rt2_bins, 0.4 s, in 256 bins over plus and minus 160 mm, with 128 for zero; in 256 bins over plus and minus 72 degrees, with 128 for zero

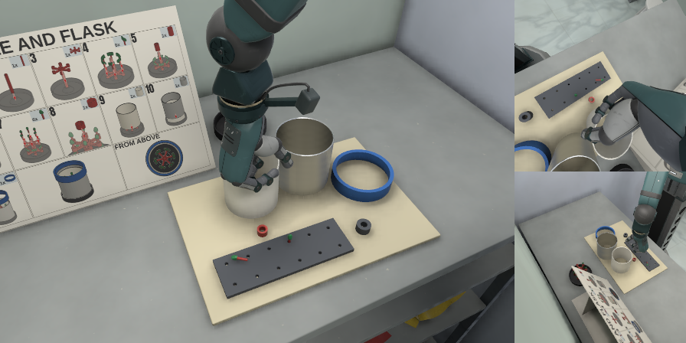R 502 213 115, 7 -60 -80, -12 79 -61, 9, tips 21 16 125, 20 40 114, 6 40 64. Base. Camera 131 447 573, 61 -34 -72, -50 -87 -1

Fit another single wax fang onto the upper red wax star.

0 99 132 107 129 128 196 230 128 128 128 128 128 128 128 128 128 128 128 128
